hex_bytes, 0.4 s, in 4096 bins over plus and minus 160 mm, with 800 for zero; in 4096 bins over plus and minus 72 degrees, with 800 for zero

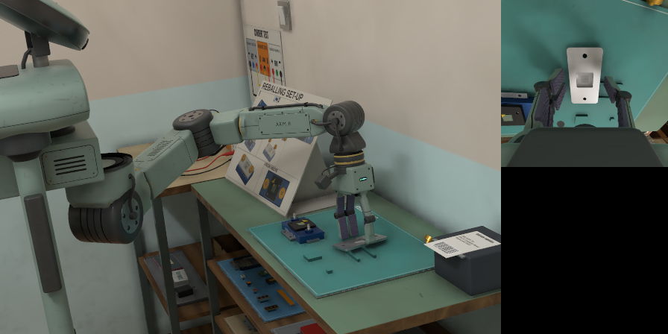R 166 606 1537, 4 99 -12, 46 -13 -88, 68. Camera 638, -3 27 96, 99 11 0

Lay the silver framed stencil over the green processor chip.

8028018498008008006FB
